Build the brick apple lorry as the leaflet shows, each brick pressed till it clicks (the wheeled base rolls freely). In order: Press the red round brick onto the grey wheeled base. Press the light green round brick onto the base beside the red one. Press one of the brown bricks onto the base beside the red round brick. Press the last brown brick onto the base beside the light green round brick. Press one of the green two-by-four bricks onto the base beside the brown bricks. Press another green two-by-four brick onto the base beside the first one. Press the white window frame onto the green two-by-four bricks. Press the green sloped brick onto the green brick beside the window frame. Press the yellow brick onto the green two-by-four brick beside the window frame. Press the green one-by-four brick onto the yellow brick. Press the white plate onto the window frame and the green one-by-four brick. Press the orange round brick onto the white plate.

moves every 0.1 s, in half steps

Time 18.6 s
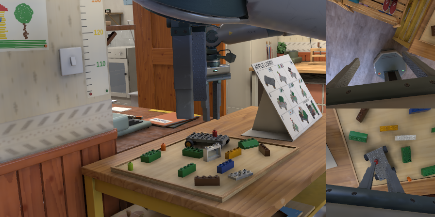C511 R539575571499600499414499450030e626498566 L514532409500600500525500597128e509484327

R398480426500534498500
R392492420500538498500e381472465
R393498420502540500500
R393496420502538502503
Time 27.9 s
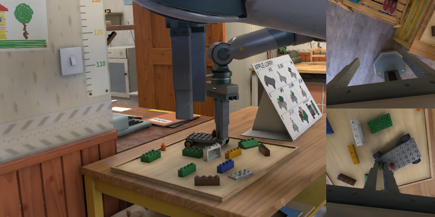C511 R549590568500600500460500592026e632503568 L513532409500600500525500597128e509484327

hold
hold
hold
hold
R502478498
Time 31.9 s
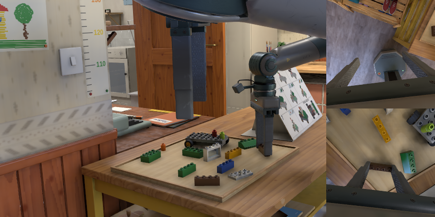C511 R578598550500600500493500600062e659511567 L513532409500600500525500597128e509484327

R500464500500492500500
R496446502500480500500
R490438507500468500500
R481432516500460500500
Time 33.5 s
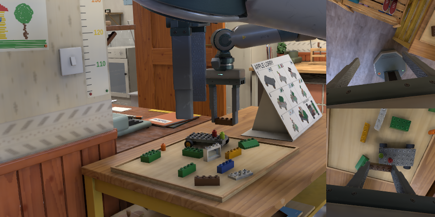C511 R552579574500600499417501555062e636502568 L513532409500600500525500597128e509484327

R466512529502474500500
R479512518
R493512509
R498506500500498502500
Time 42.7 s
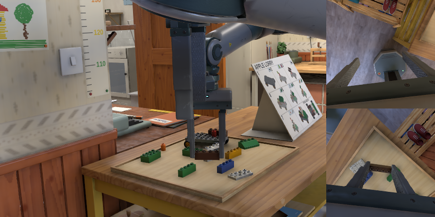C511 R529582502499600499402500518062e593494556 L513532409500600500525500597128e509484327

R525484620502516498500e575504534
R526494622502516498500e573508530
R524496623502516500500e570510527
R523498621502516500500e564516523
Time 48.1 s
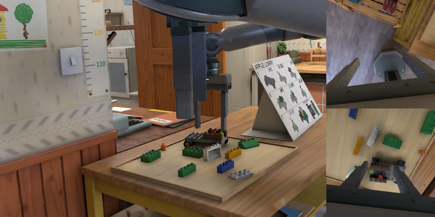C511 R538580564500600500412500548076e624500566 L514532409500600500525500597128e509484327

R435468443500518500503
R429498435500520498500
R435522439500520500500
R454538455500516500500e440504483
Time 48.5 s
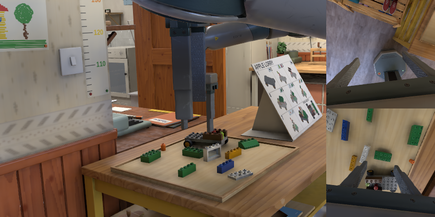C511 R526580554500600500419500558079e611498563 L513532409500600500525500597128e509484327

R474544474500512502500e457506487
R491536489e477510494
R498522494e488510497
R502508498
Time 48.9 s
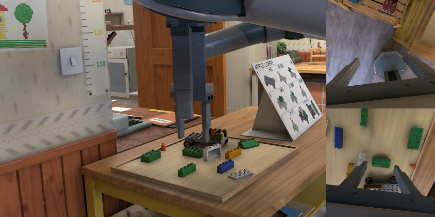C511 R524586552500600500421500561079e607499562 L513532409500600500525500597128e509484327

R502502498500500500500
hold
hold
hold
R500514498
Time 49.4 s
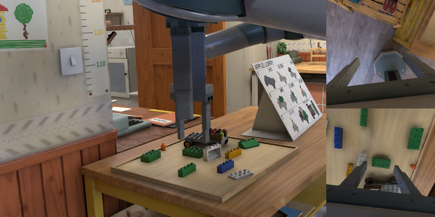C511 R524587552500600500421500561079e606499562 L513532409500600500525500597128e509484327

R500530498
R500544498
R500544500
R502536500
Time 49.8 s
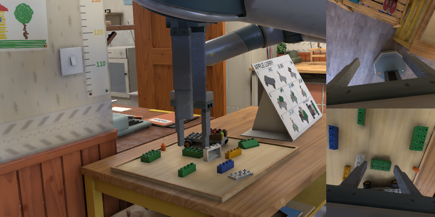C511 R524593552500600500421500561079e605502562 L513532409500600500525500597128e509484327

R502526498
R502514496
hold
R502500498
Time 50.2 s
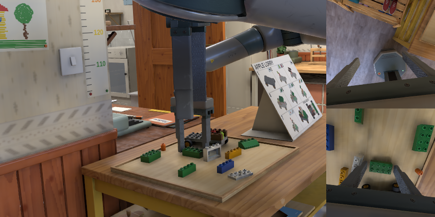C511 R524597552500600500421500561079e605504562 L513532409500600500525500597128e509484327

hold
R502498498500500500470
hold
hold
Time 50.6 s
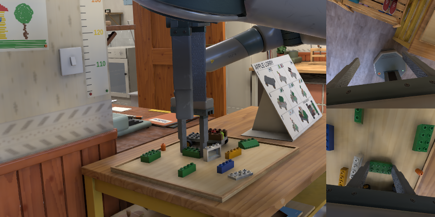C511 R524598552500600500421500561062e605504562 L513532409500600500525500597128e509484327

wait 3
R502484498500504500500
R502470500500510500500
R502458502500522500500
R502456502500532500500
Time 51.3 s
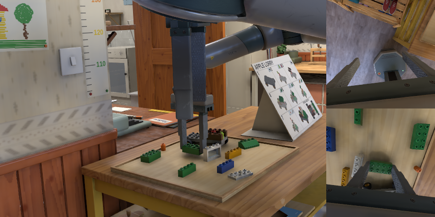C511 R524594552500600499424500565062e605503562 L513532409500600500525500597128e509484327

R504454504500542500500
R505454508502546500500e506480500
R507454513502548500500e506478500
R507456517500546500500e506478500
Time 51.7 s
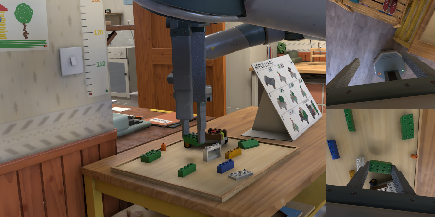C511 R524586554500600500444500583062e607499562 L513532409500600500525500597128e509484327

R510460521500546500500e508488501
R512464525500548500500e506490502
R512470531502548500500
R513476535500548500500
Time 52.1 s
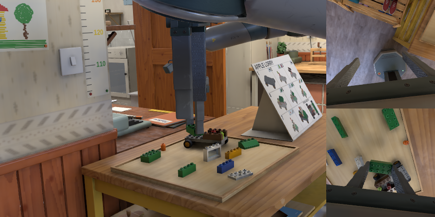C511 R526580558500600500470500595062e610497563 L513532409500600500525500597128e509484327

R515484539500546500500
R515490539500546500500
R515494541502546500500
R515496541502548500500
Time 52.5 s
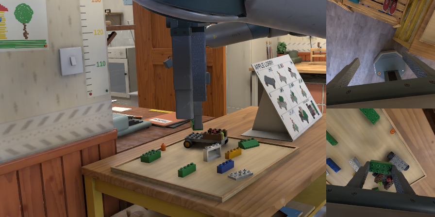C511 R528579566500600499498501600062e613497564 L513532409500600500525500597128e509484327

R517498541502548500500
R517500541500548500500
R517504539500546500500
R515506535500542500500
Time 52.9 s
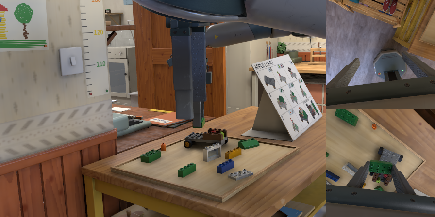C511 R531579573500600500527500596062e615498564 L513532409500600500525500597128e509484327

R512508529502534500500e498502500
R510510523502526500500e494498498
R507512513502516500500
R502512506
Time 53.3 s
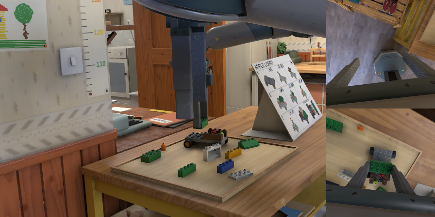C511 R532581578500600500544500590062e615498565 L513532409500600500525500597128e509484327

hold
hold
R502498498
hold
hold
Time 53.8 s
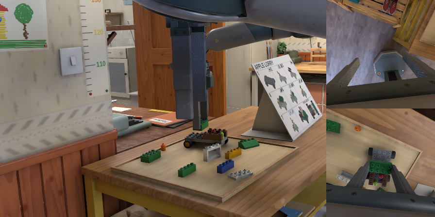C511 R532583578500600500545500589062e615499565 L513532409500600500525500597128e509484327

R502506498
R502516498
R504524496
R504524496
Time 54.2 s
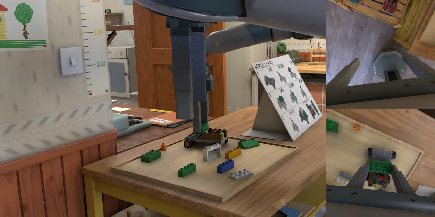C511 R532586578500600500545500589062e615500565 L513532409500600500525500597128e509484327

R504518496
R504512498
hold
hold
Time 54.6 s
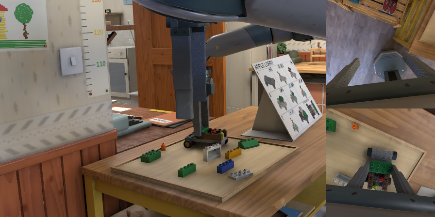C511 R533588578500600500545500589062e615501565 L513532409500600500525500597128e509484327

hold
R500500496
R500504496
R500508498
R502514498
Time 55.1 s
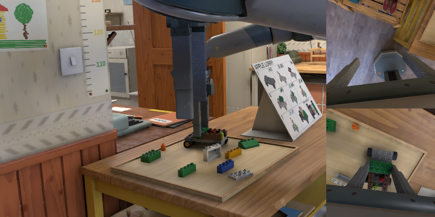C511 R533589578500600500545500590062e615501565 L514532409500600500525500597128e509484327

R502522498
R504532498
R504532498
R504528498
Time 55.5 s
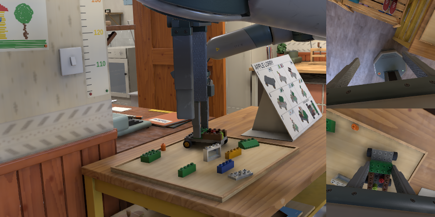C511 R532590578499600501545500589063e614502565 L514532409500600500525500597128e509484327

hold
hold
hold
hold
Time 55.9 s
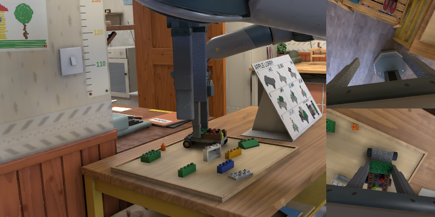C511 R532590578499600501545499589063e614502565 L514532409500600500525500597128e509484327

hold
R506514496
R506502496
R506498496
